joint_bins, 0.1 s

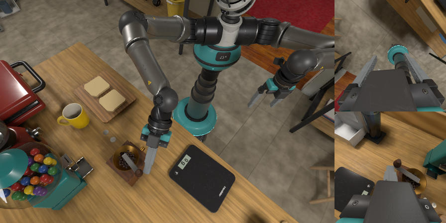R joints -44 133 39 90 79 -52 65, 581 -342 173, 65 -26 -71, -35 -94 2, 0. L joints 110 41 -85 112 111 -100 74, 344 103 160, 0 0 -100, 0 -100 0, 80. Torso joints 204. Camera 701 -304 746, -49 5 -87, 4 100 3

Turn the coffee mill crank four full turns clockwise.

117 131 133 102 142 133 104 0 128 128 128 128 128 128 128 255 128
